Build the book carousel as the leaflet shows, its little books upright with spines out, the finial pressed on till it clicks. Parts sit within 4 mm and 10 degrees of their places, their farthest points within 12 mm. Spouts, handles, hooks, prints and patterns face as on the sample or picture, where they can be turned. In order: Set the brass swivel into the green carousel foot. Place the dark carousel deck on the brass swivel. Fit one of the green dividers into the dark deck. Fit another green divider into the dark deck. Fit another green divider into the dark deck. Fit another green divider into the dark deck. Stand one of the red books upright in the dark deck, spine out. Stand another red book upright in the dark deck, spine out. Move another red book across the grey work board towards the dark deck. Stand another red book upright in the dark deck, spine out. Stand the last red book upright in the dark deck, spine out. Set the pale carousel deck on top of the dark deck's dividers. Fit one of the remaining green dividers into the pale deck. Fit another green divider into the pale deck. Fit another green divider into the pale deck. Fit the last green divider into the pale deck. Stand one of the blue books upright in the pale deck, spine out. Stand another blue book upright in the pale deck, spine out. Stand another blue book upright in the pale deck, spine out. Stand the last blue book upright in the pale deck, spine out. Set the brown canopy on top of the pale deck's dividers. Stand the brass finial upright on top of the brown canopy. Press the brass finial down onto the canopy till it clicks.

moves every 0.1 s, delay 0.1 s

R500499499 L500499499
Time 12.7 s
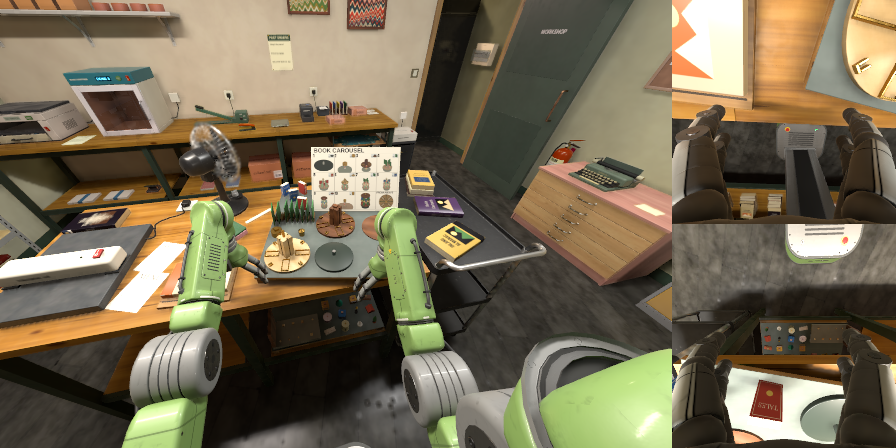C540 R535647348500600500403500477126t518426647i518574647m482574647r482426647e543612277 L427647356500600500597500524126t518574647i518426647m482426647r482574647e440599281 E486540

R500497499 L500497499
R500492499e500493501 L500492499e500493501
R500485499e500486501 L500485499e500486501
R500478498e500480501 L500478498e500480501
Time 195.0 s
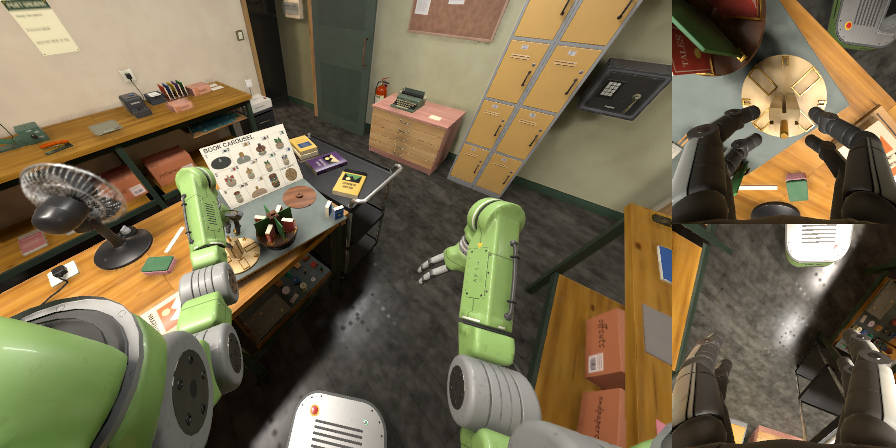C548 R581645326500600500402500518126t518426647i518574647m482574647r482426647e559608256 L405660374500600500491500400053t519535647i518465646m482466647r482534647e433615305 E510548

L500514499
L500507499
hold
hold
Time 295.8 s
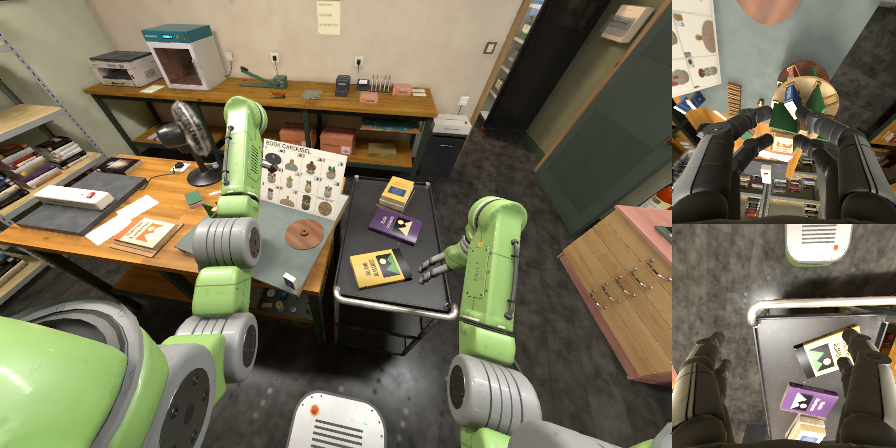C548 R581644326500600500402500518126t518426647i518574647m482574647r482426647e559608256 L428615391467594510489507401024t519520647i518480647m482480646r482520647e451584312 E510548

B502508496
B503515492
B504522489
B505528486
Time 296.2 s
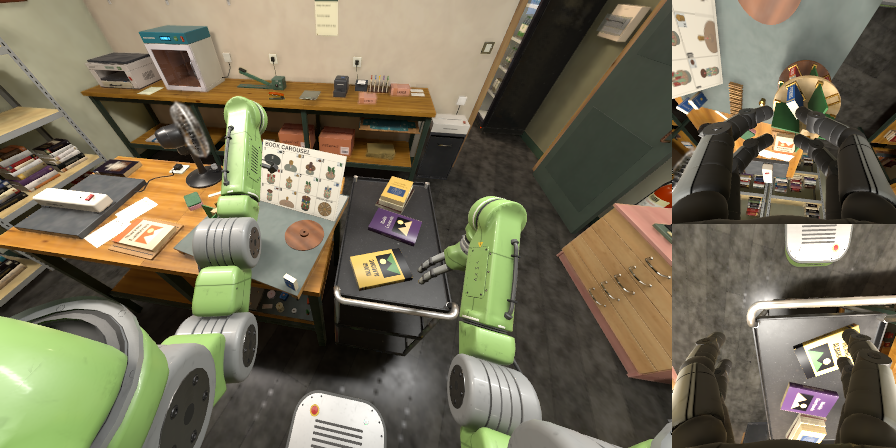C548 R580645326499600500402499518126t518426647i518574647m482574647r482426647e556608257 L427615391467594511489507401024t519520647i518480647m482480646r482520647e449584313 E510548

B506534483
B507539480
B509544478
B510548475
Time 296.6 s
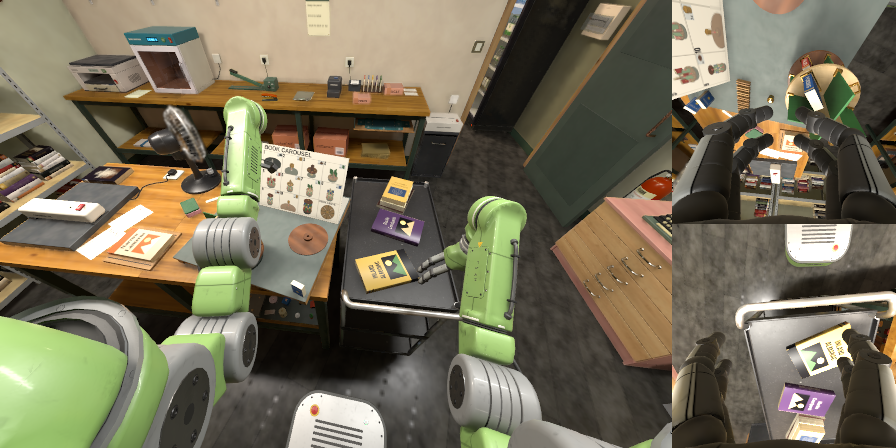C548 R581644326500600500402500518126t518426647i518574647m482574647r482426647e557608257 L428615391467594511489507401024t519520647i518480647m482480646r482520647e450584314 E510548

B510552473
B511556471
B512559470
B513562469
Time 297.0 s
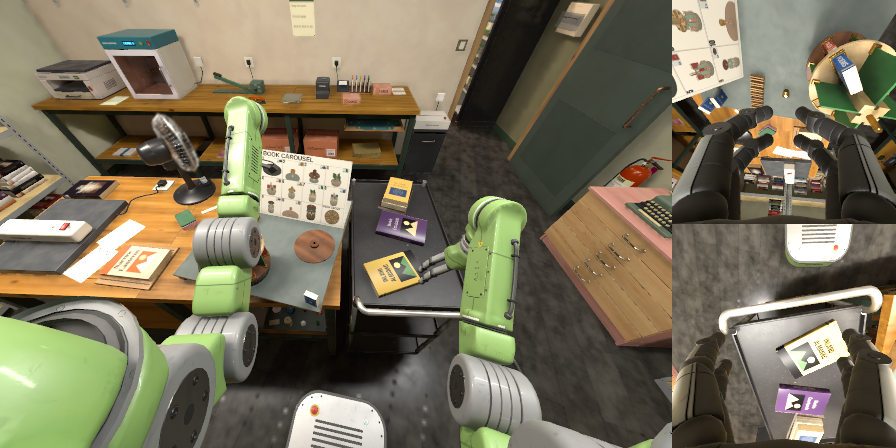C548 R580645326499600500402500518126t518426647i518574647m482574647r482426647e556608257 L428615391467594510489507401024t519520647i518480647m482480646r482520647e449584314 E510548

B513563468
B513565467
B513565466
B513565466
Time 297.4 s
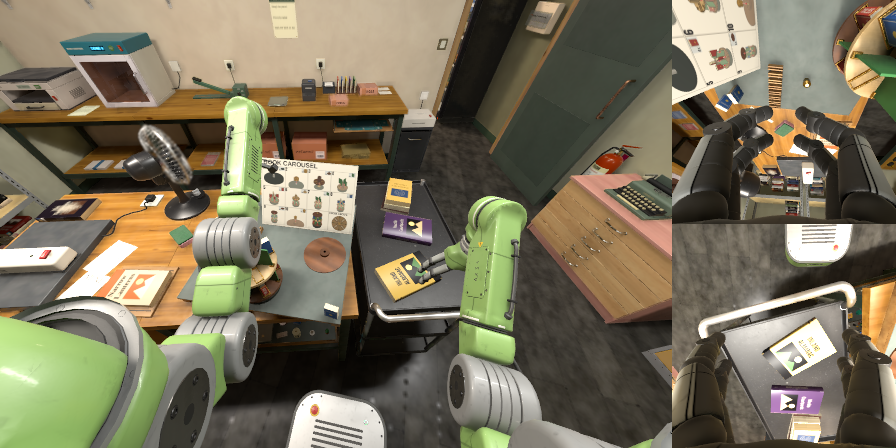C548 R581644326500600500402500518126t518426647i518574647m482574647r482426647e556608257 L428615391467594510489507401024t519520647i518480647m482480646r482520647e449584314 E510548

B514564467
B513564468
B513562469
B512559469
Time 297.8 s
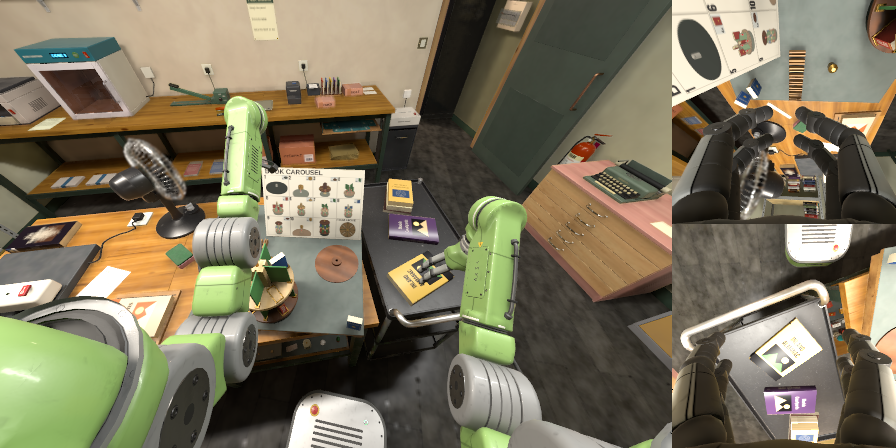C548 R581644326500600500402500518126t518426647i518574647m482574647r482426647e556608257 L428616391467594510489507401024t519520647i518480647m482480646r482520647e450584314 E510548

B511556471
B510552473
B510548476
B509544478
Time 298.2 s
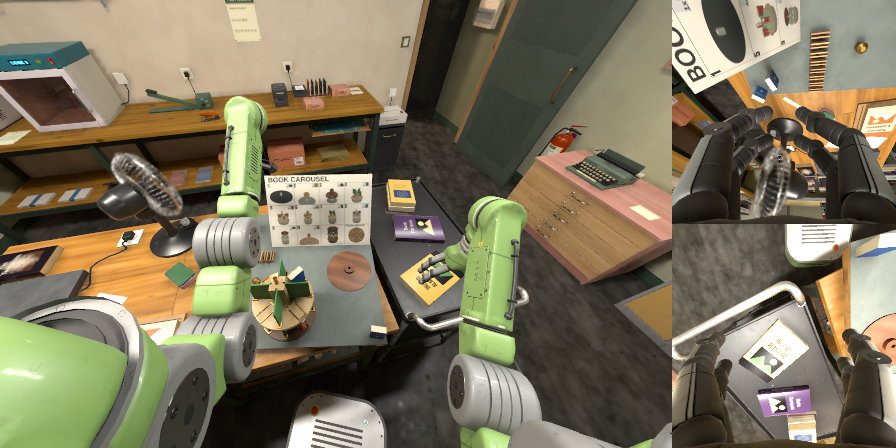C548 R581644326500600500402500518126t518426647i518574647m482574647r482426647e558608257 L428616391467594510489507401024t519520647i518480647m482480646r482520647e451584313 E510548

B507539480
B506533483
B505527486
B504522489
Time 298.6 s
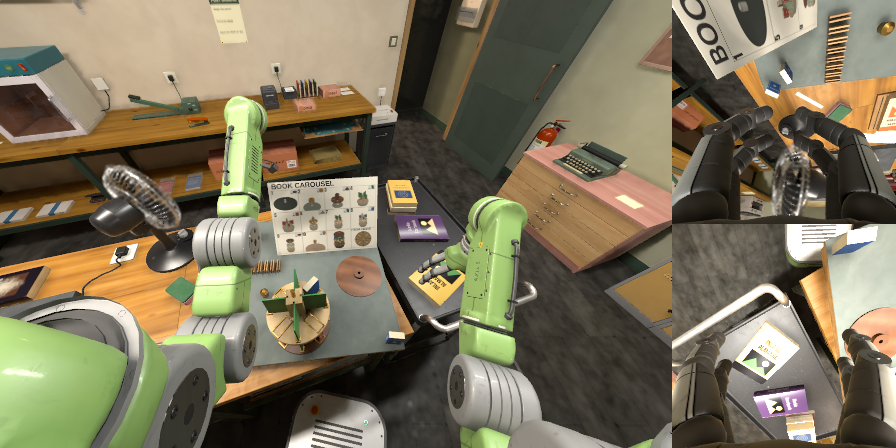C548 R581644326500600500402500518126t518426647i518574647m482574647r482426647e559608256 L428616391467594510489507401024t519520647i518480647m482480646r482520647e452584312 E510548

B503516492
B502509495
hold
hold
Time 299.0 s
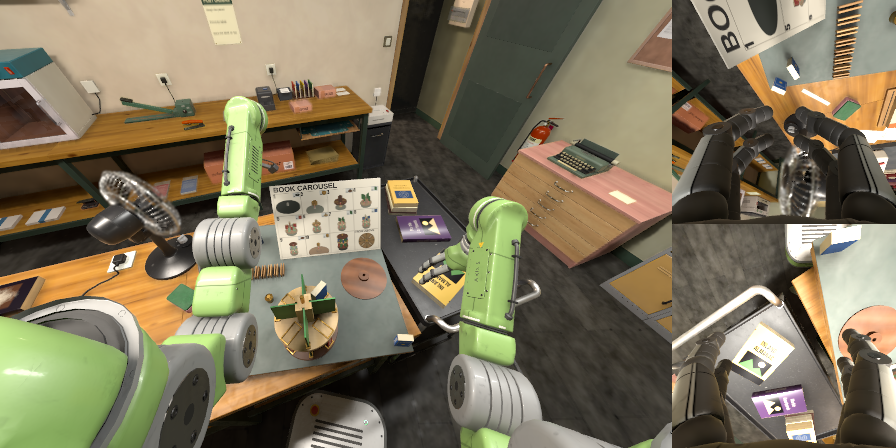C548 R581644325500600500402500518126t518426647i518574647m482574647r482426647e560608256 L428616391467594510489507401024t519520647i518480647m482480646r482520647e453584312 E510548

hold
hold
hold
hold
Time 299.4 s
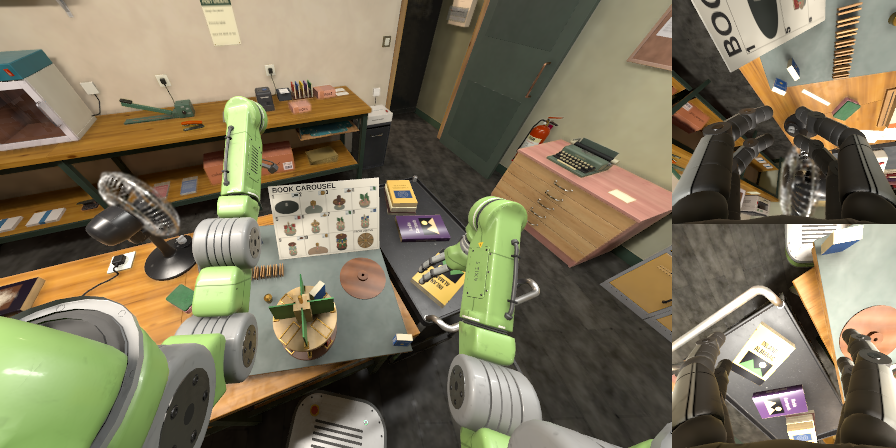C548 R580645326500600500402500518126t518426647i518574647m482574647r482426647e558608256 L428615391467594510489507401024t519520647i518480647m482480646r482520647e451584312 E510548

hold
hold
hold
hold
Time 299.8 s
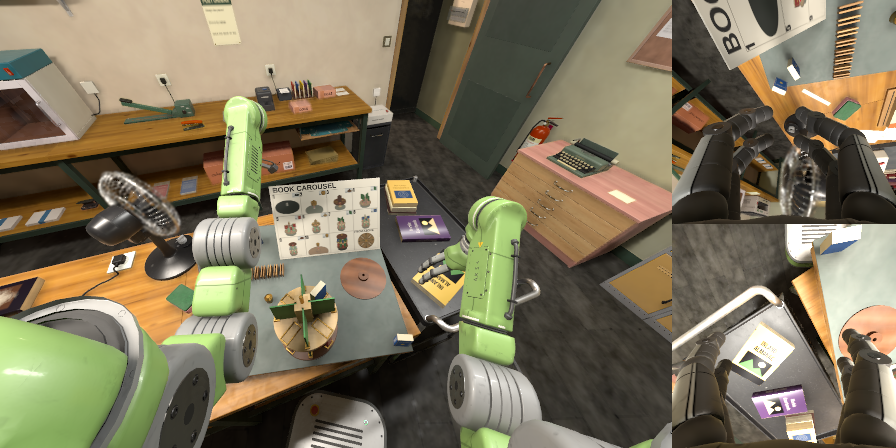C548 R581644326500600500402500518126t518426647i518574647m482574647r482426647e559608256 L428616391467594510489507401024t519520647i518480647m482480646r482520647e452584312 E510548

L497504499500506500500t500502500i500498500m500498500r500502500
L491511500500514499500
L486520501499523498500
L483525501498529498500
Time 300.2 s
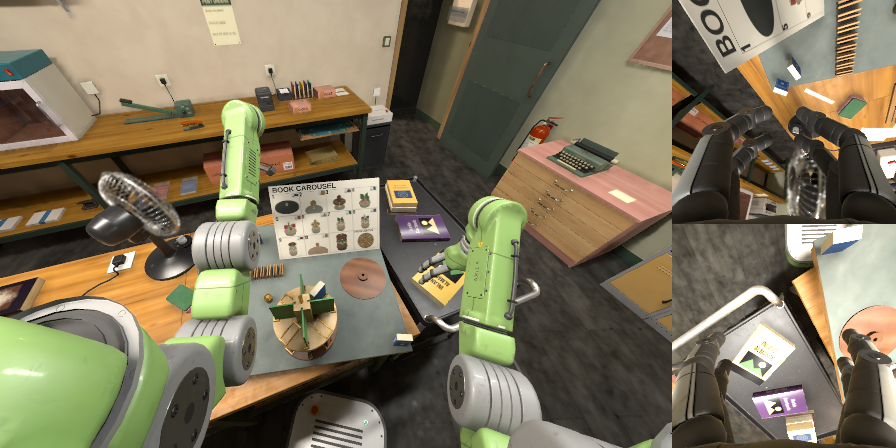C548 R581645326500600500402500518126t518426647i518574647m482574647r482426647e559608256 L425619392470594514476507403027t519522647i518478647m482478646r482521647e449589310 E510548

L483527501498533498500
L484527501498534499500
L485526501498535499500
L486525502498535499500
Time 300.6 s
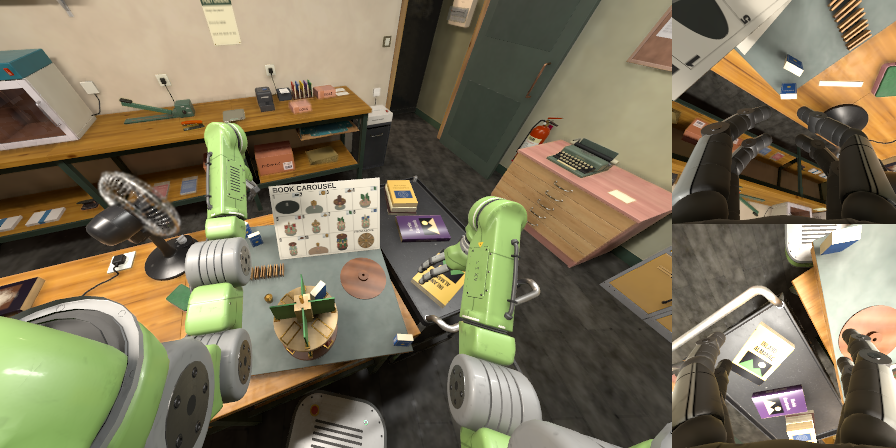C548 R581644326500600500402500518126t518426647i518574647m482574647r482426647e559608256 L419631393481595523433505426028t519522647i518478647m482478646r482522647e443596306 E510548

L486524502498535499500e485502499
L485524502497535500500
L484522503497535501500
L484523503498535501500
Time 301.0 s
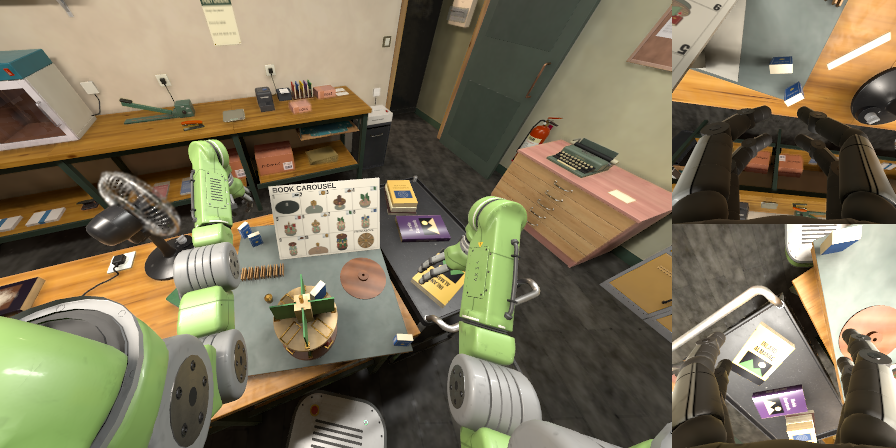C548 R581644326500600500402500518126t518426647i518574647m482574647r482426647e559608257 L413642395495597525405503468028t519522647i518478647m482478646r482522647e437596307 E510548

L484524503498535501500
L484526503497535501500e483498514
Re500500502 L487526503498533502500e485503516
L490525502499529502500e488504513
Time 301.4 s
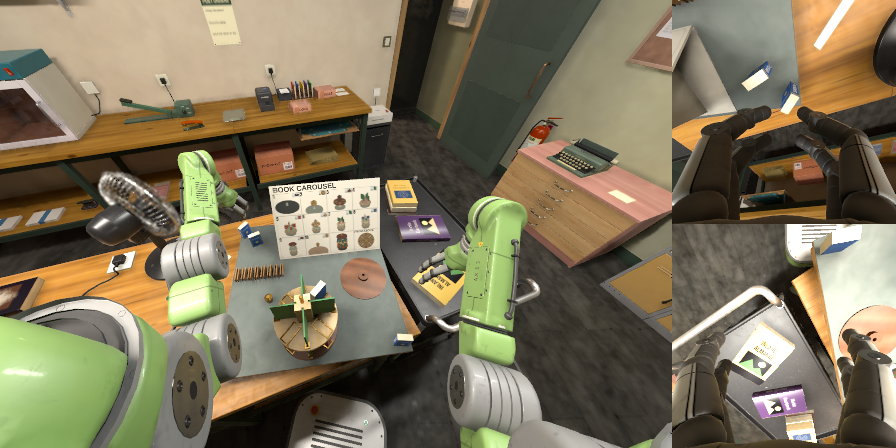C548 R581644326500600500402500518126t518426647i518574647m482574647r482426647e559608257 L407651396504598521401502513028t519522647i518478647m482478646r482522647e431595311 E510548

Re500499502 L494521500499523502500e492502510
L497518499499517501500e495503508
Re500500502 L500513499500510501500e498506505
L501509498e500506502
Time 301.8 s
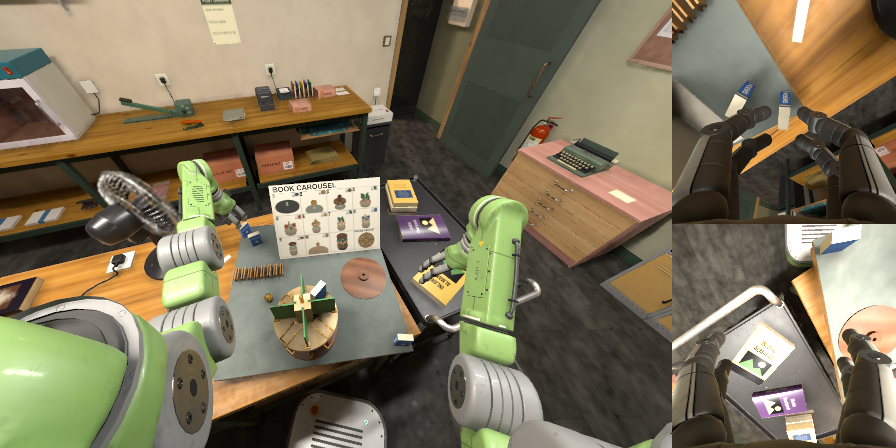C548 R581644326500600500402500518126t518426647i518574647m482574647r482426647e559607256 L404661397510598516413501548028t519522647i518478647m482478646r482522647e427597315 E510548

Le501503501
hold
L501499499
hold
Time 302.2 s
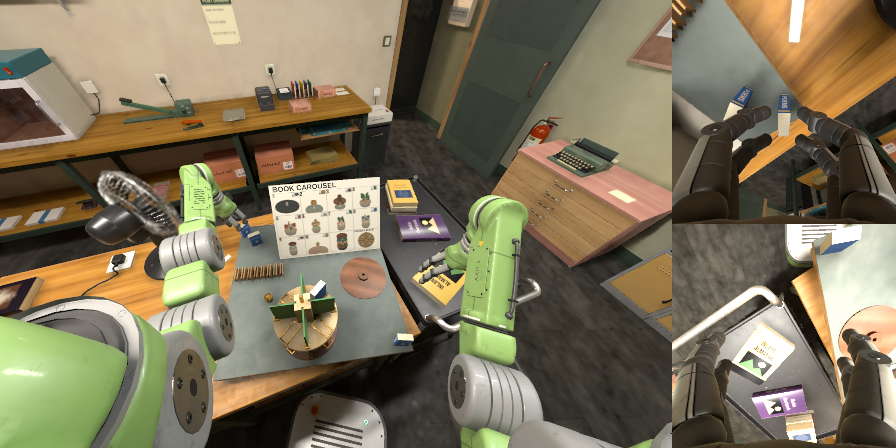C548 R581644326500600500402500518126t518426647i518574647m482574647r482426647e559607256 L404663397510598516413500550028t519522647i518478647m482478646r482522647e427598315 E510548

hold
hold
L501502498
L501507498
L501512498
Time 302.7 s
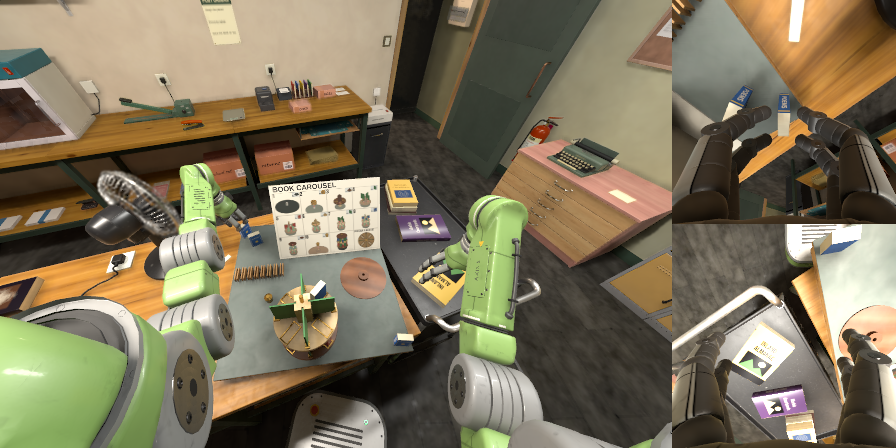C548 R581644326500600500402500518126t518426647i518574647m482574647r482426647e559607256 L404664397510598516413500550028t519522647i518478647m482478646r482522647e427599315 E510548

L500515499
L501515498
L501512498
L501507498
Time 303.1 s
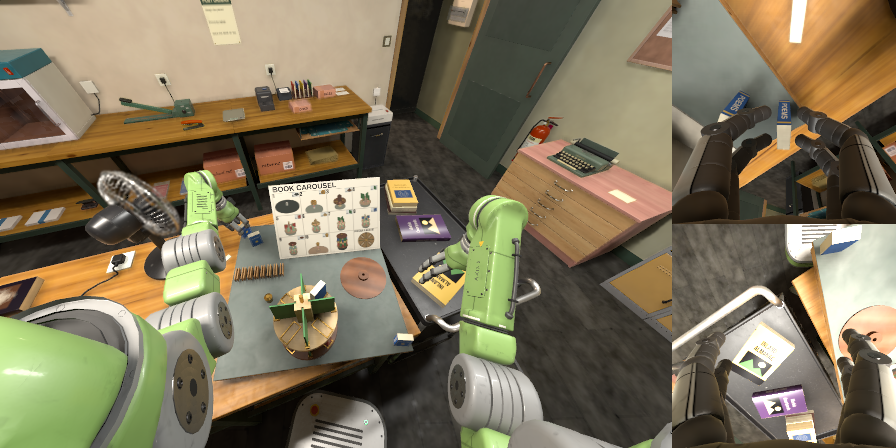C548 R581644326500600500402500518126t518426647i518574647m482574647r482426647e559607256 L404671397510598516413500550028t519522647i518478647m482478646r482522647e427601316 E510548

hold
hold
Lt500497500i500504500m500502500r500497500
Lt500494500i500506500m500504500r500495500
Lm500504500r500495500
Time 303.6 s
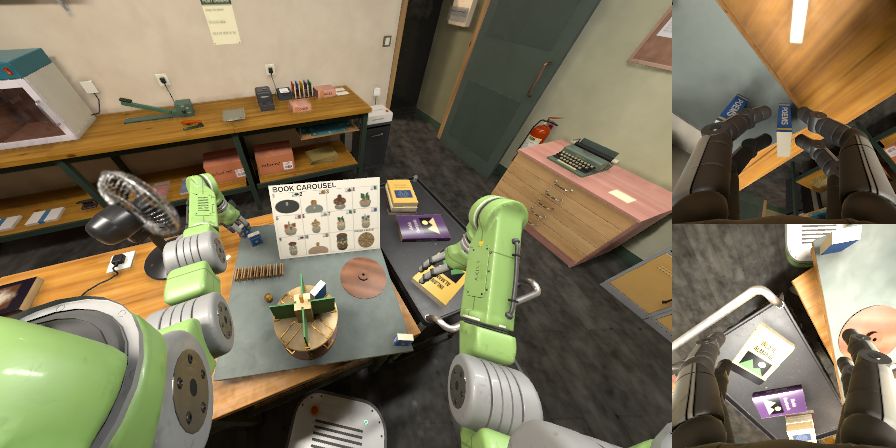C548 R581644326500600500402500518126t518426647i518574647m482574647r482426647e559607256 L404672397510598516413500550027t519521647i518478647m482478646r482521647e427601316 E510548

Lt500495500i500506500m500504500r500495500
Lt500495500i500506500m500504500r500495500
Lt500495500i500506500m500504500r500495500
Lt500495500i500506500m500504500r500495500
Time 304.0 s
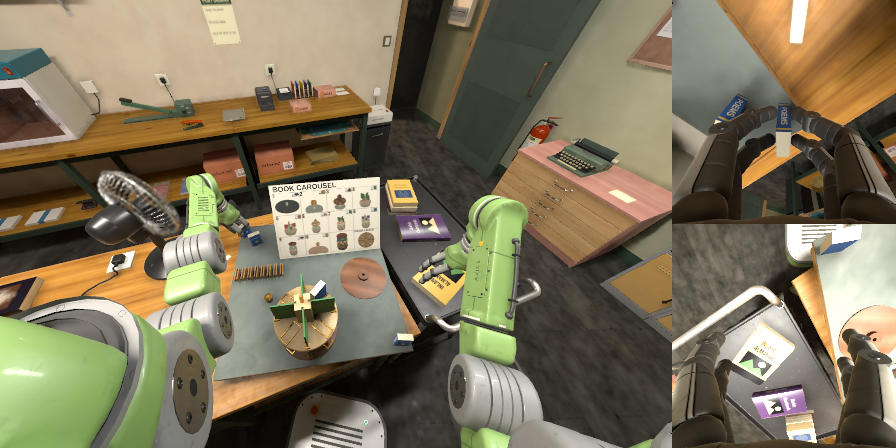C548 R581644326500600500402500518126t518426647i518574647m482574647r482426647e559607256 L404672397510598516413500550011t519513647i518486647m482483646r482515647e427601316 E510548

Lt500495500i500506500m500499500r500500499
Lt500495500i500506500
Lt500495500i500505500
Lt500498498i500505497m500507498r500493498
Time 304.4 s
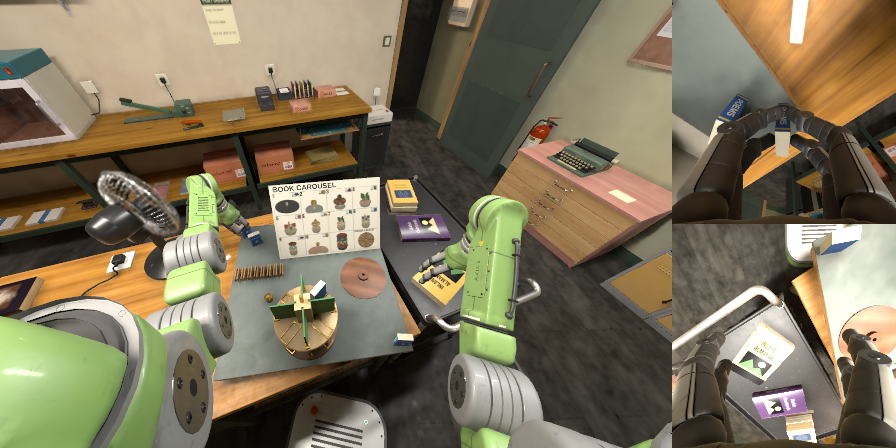C548 R581644326500600500402500518126t518426647i518574647m482574647r482426647e559607256 L404672397510598516413500550000t519507647i518493647m482482647r482515646e427601316 E510548

Lt500494496i500511494m500514496r500486496
Lt500494496m500514496
Lt500498499i500503498m500506498r500494498
L501497499
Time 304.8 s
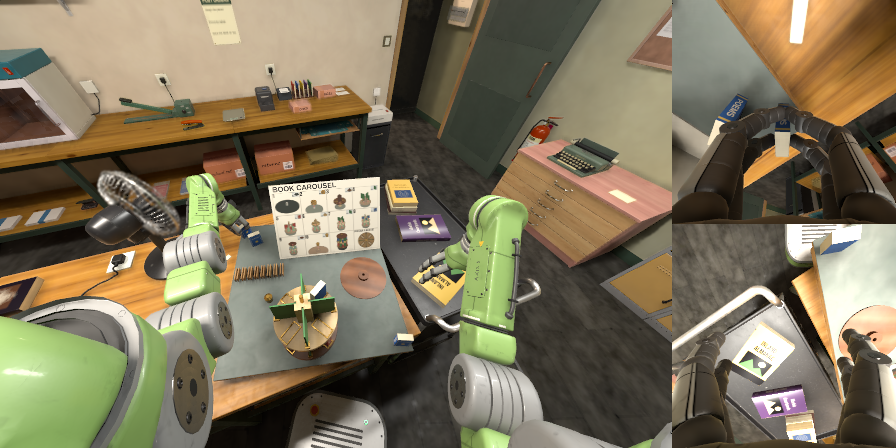C548 R581644326500600500402500518126t518426647i518574647m482574647r482426647e559607256 L404672397510598516413500550000t519507646i518495646m482484647r482513646e427601316 E510548

L501491499
L501483498m500506498r500494498
L501472496
L502464494
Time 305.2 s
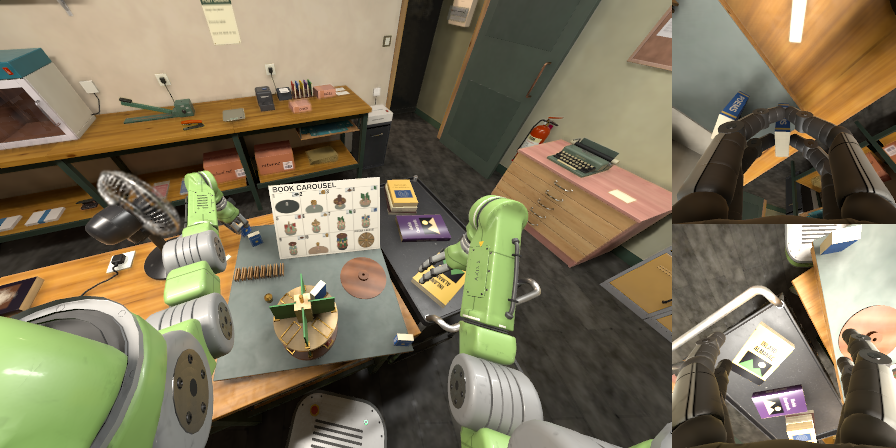C548 R581644326500600500402500518126t518426647i518574647m482574647r482426647e559607256 L404669397509598516413500550000t519507646i518494646m482484647r482513647e427600315 E510548

L504460490
L505459488
L505463489
L504469491
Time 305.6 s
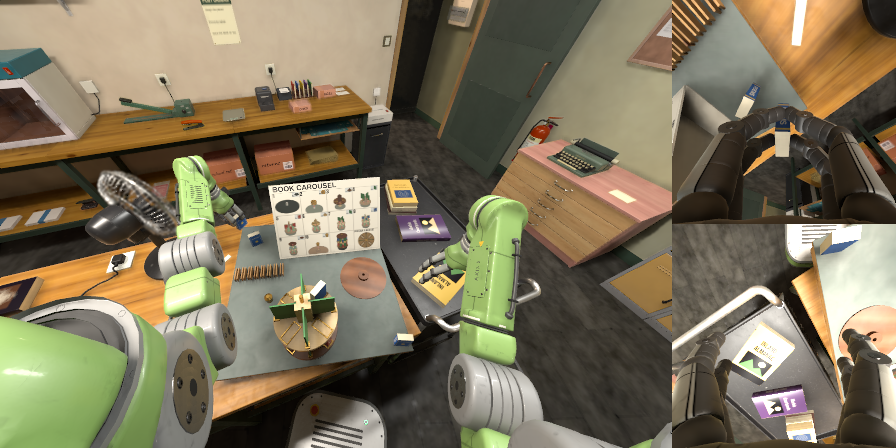C548 R581644326500600500402500518126t518426647i518574647m482574647r482426647e559607256 L405651394509598517413500549000t519507646i518494646m482484647r482513647e429596311 E510548

L503478493
L502485494
L501492496t500499499i500503499
L501496498
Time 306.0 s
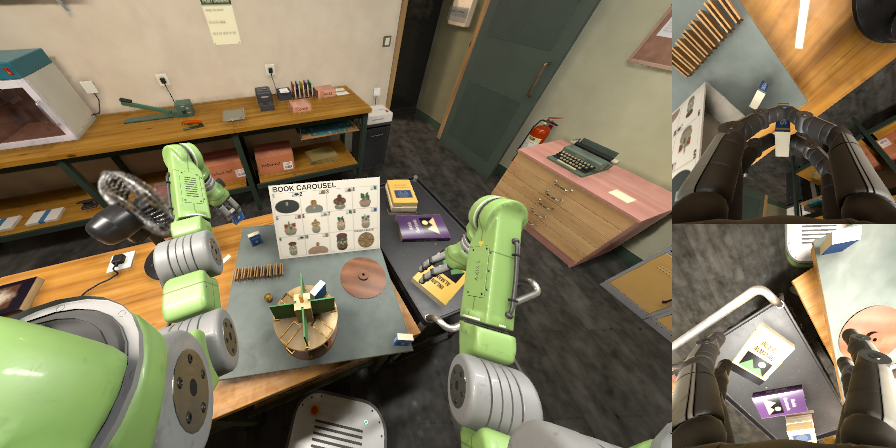C548 R581644326500600500402500518126t518426647i518574647m482574647r482426647e559607256 L406643391509598517413500549000t519507646i518494646m482484647r482513647e429594310 E510548

Lt500498499
hold
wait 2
B499500500
B498499500
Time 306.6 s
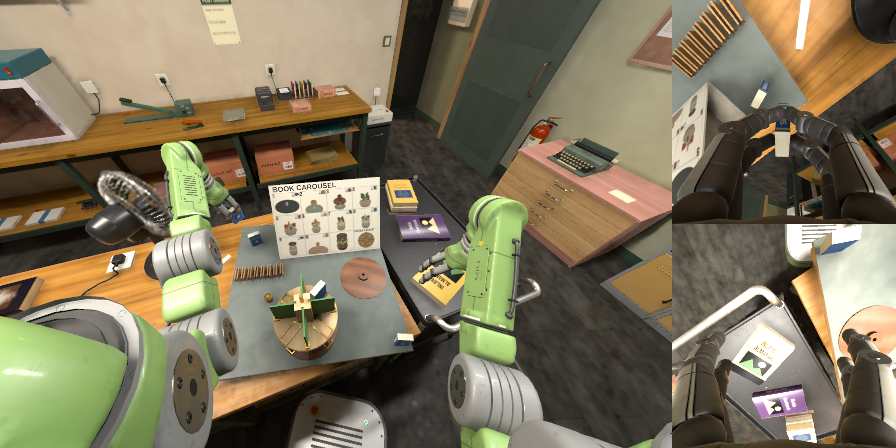C548 R581644326500600500402500518126t518426647i518574647m482574647r482426647e559607256 L406643391509598516413500550000t519507646i518494646m482484647r482513647e429594310 E510548

B497498500
B495497500
B494496500
B493496500
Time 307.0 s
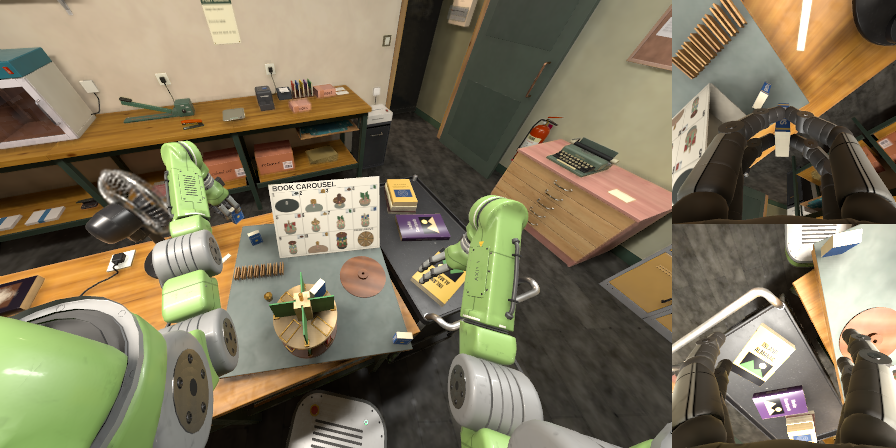C548 R581644325500600500402500518126t518426647i518574647m482574647r482426647e559607256 L406643391510598516413500550000t519507646i518494646m482484647r482513647e429594310 E510548

B492496500
B491495500
B491495500
B491495500
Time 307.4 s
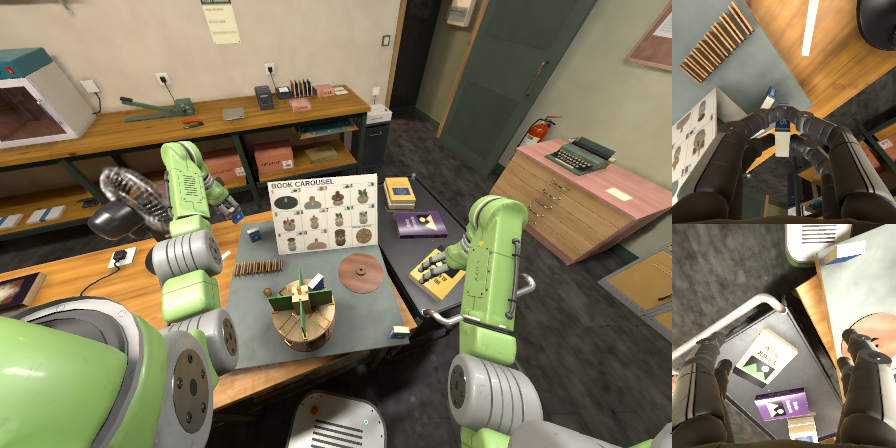C548 R581644326500600500402500518126t518426647i518574647m482574647r482426647e559607256 L406643391510598516413500550000t519507646i518494646m482484647r482513647e429594310 E510548

B491495500
B492495500
B492495500
B493496500
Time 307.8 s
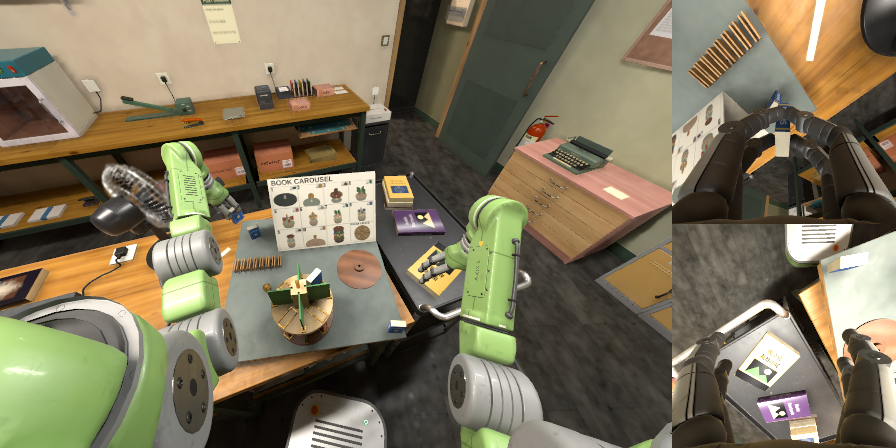C548 R581644326500600500402500518126t518426647i518574647m482574647r482426647e559607257 L406643391510598516413500550000t519507646i518494646m482484647r482513647e429594311 E510548

B493496500
B494497500
B495497500
hold
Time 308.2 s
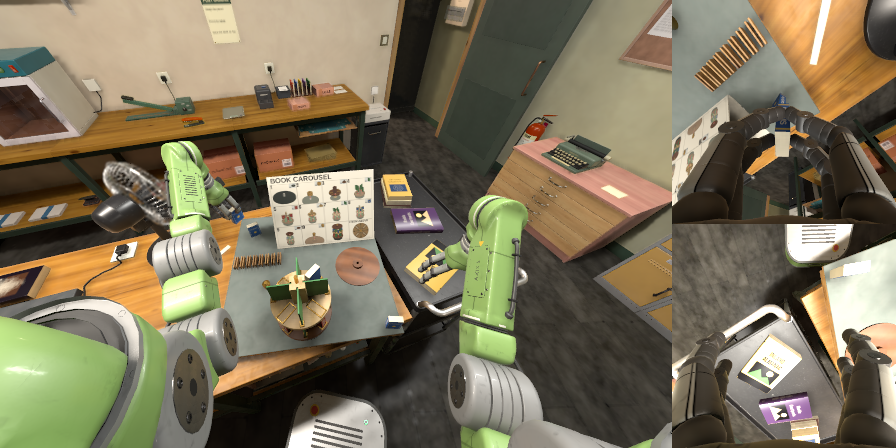C548 R581644326500600500402500518126t518426647i518574647m482574647r482426647e559607257 L406643392509598516413500550000t519507646i518494646m482484647r482513647e429594311 E510548

B499499500
hold
B498499500
B497499500
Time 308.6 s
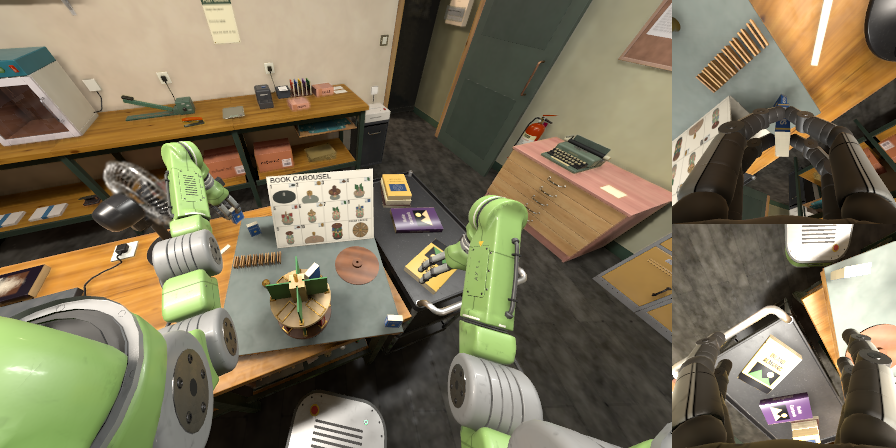C548 R581644326500600500402500518126t518426647i518574647m482574647r482426647e559607256 L406643391509598516413500550000t519507646i518494646m482484647r482513647e429594310 E510548

B496498500
B495497500
B493496500
B492495500
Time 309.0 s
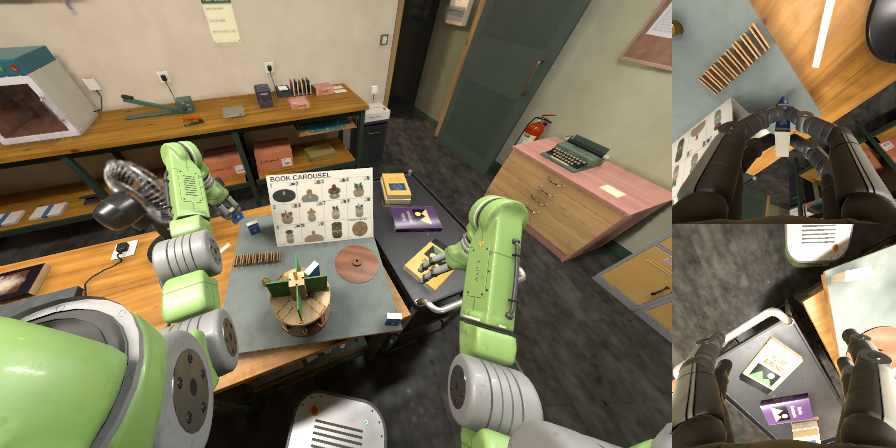C548 R581644326500600500402500518126t518426647i518574647m482574647r482426647e559607256 L406643391510598516413500550000t519507646i518494646m482484647r482513647e429594310 E510548

B492495500
B492495500
B491495500
B491495500
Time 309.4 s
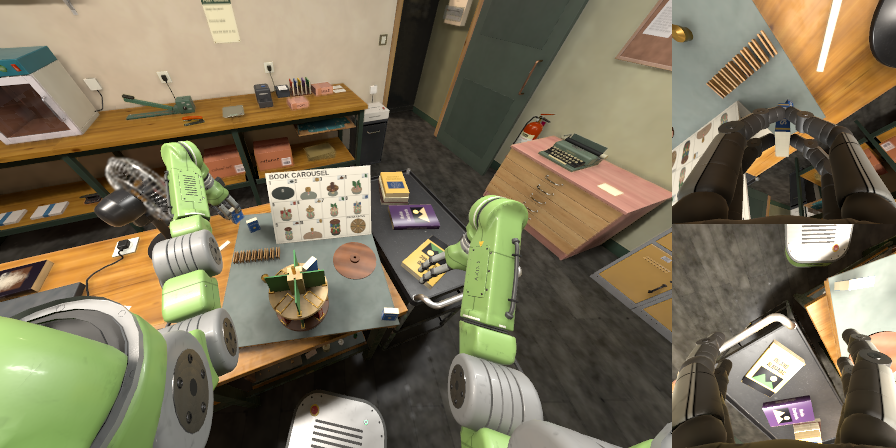C548 R581644326500600500402500518126t518426647i518574647m482574647r482426647e559607256 L406643391509598516413500550000t519507646i518494646m482484647r482513647e429594310 E510548

B491495500
B491495500
B492495500
B493496500
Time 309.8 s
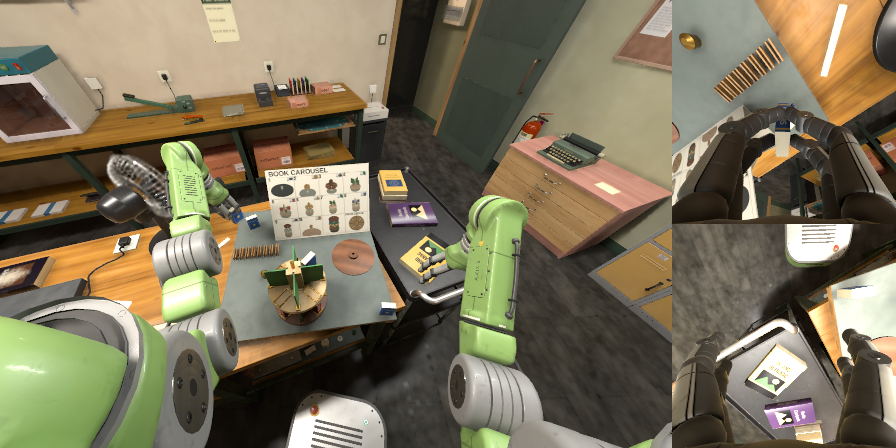C548 R581644326500600500402500518126t518426647i518574647m482574647r482426647e559607257 L406643391510598516413500550000t519507646i518494646m482484647r482513647e429594311 E510548

B494497499
B495497499
B497498500
B498499501
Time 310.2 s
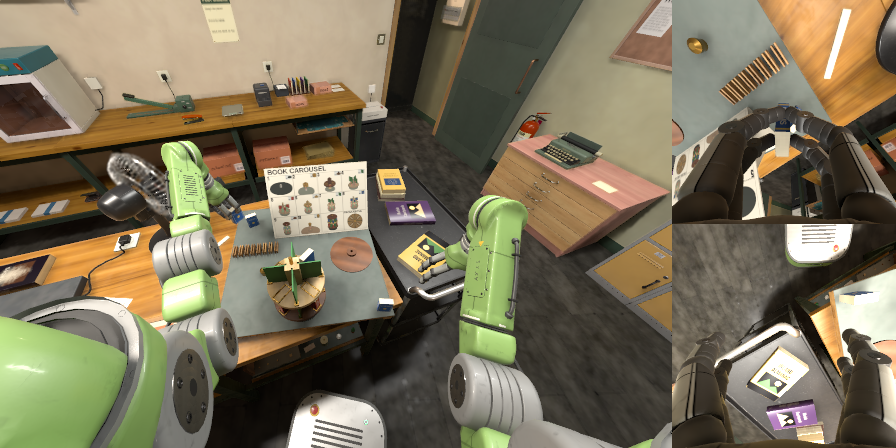C548 R581644326500600500402500518126t518426647i518574647m482574647r482426647e559607257 L406643392509598516413500550000t519507646i518494646m482484647r482513647e429594311 E510548

hold
B499499500
B498499500
B496498500
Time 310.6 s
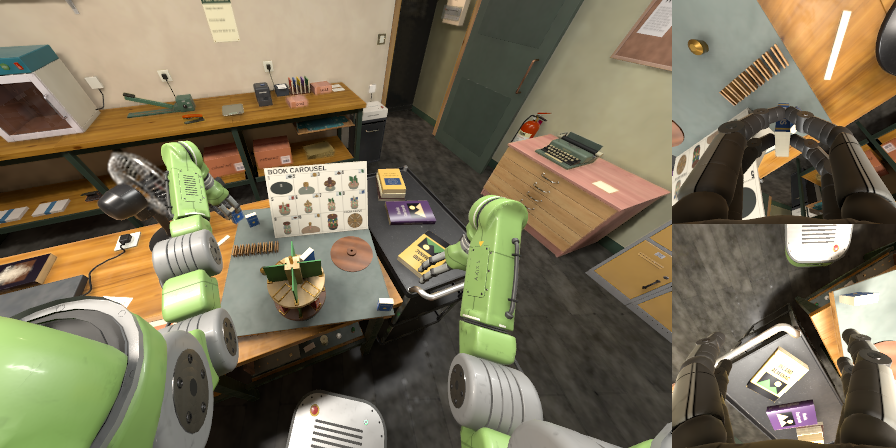C548 R581644326500600500402500518126t518426647i518574647m482574647r482426647e559607256 L406643391510598516413500550000t519507646i518494646m482484647r482513647e429594310 E510548

B495497500
B494496500
B493496500
B492496499
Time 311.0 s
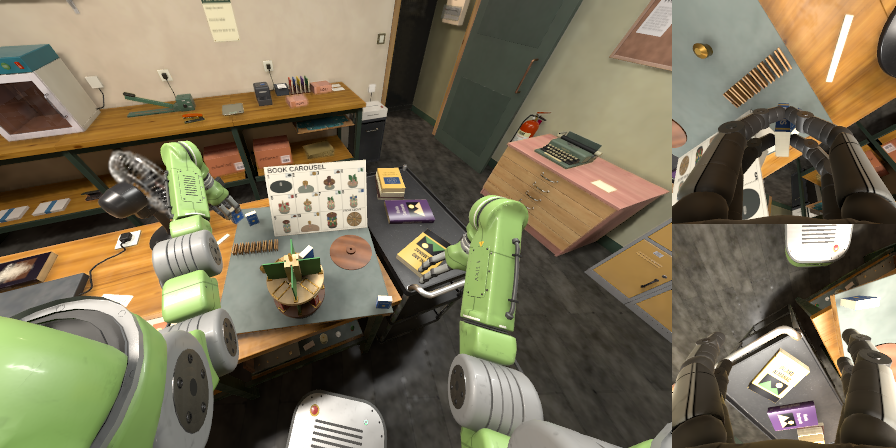C548 R581644326500600500402500518126t518426647i518574647m482574647r482426647e559607256 L406643391509598516413500550000t519507646i518494646m482484647r482513647e429594310 E510548

B492495500
B491495500
B491495500
B491495500
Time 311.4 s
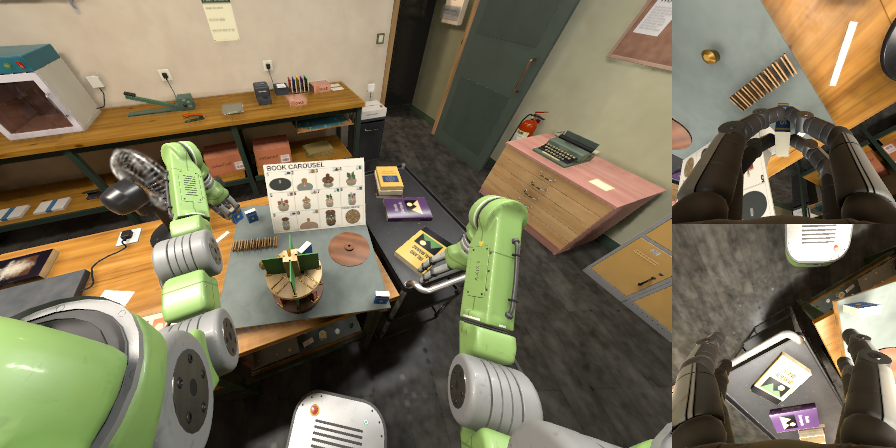C548 R581644326500600500402500518126t518426647i518574647m482574647r482426647e559607256 L406643391510598516413500550000t519507646i518494646m482484647r482513647e429594310 E510548

B491495500
B492495500
B493496500
B494496500
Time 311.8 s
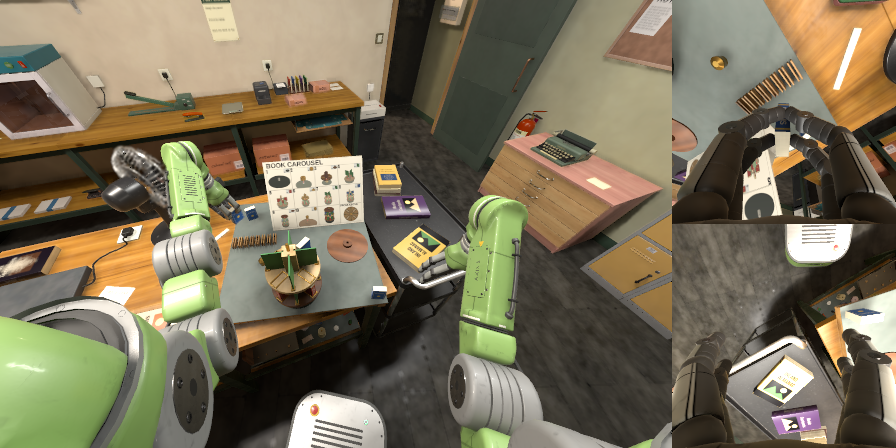C548 R581644326500600500402500518126t518426647i518574647m482574647r482426647e559607257 L406643392509598516413500549000t519507646i518494646m482484647r482513647e429594311 E510548

B494497500
B496498500
B497499500
hold
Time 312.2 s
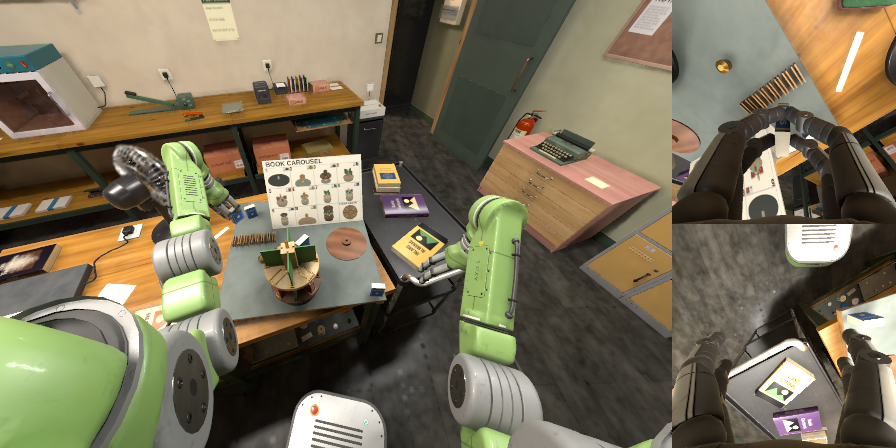C548 R581644326500600500402500518126t518426647i518574647m482574647r482426647e559607257 L406643392509598516413500550000t519507646i518494646m482484647r482513647e429594311 E510548

B499499500
B499499500
B497498500
B496498500
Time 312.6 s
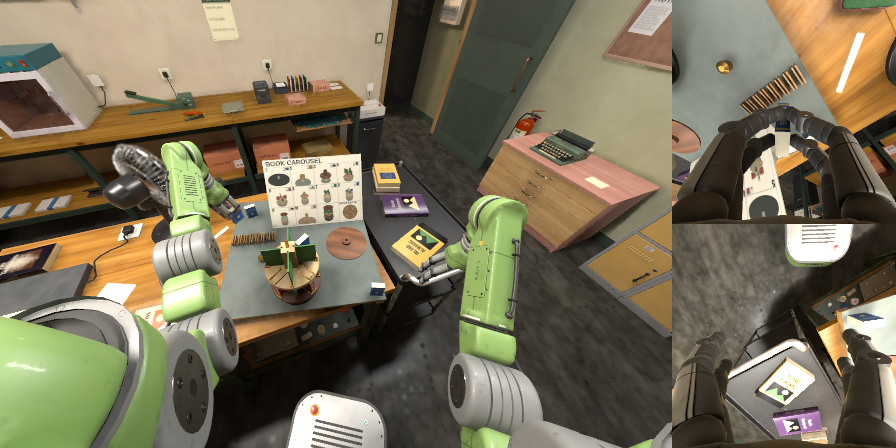C548 R581644326500600500402500518126t518426647i518574647m482574647r482426647e559607256 L406643391510598516413500550000t519507646i518494646m482484647r482513647e429594310 E510548

B494497500
B493496500
B492495500
B492495500
